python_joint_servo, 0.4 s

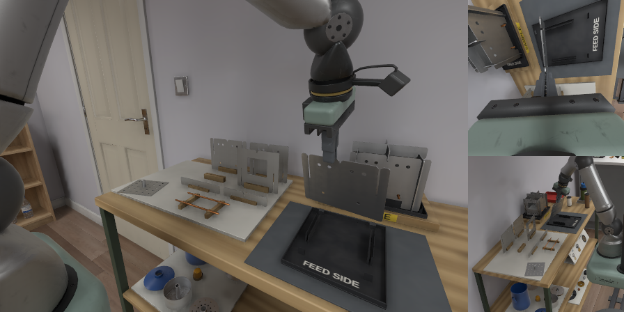R joints 3 22 -45 106 38 48 33, 475 -306 183, 34 -3 -94, -92 18 -34, 2. Torso joints 507. Base. Camera 36 -361 304, 81 52 -29, 54 -84 -2
arm.servo_j([0.057, 0.377, -0.779, 1.858, 0.659, 0.832, 0.582])
arm.gripper.move(0.002)
torso.move(0.507)
base.move(0.000, 0.000, 0.000)

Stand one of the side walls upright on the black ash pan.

arm.servo_j([0.065, 0.482, -0.849, 1.746, 0.668, 0.902, 0.870])
arm.gripper.move(0.000)
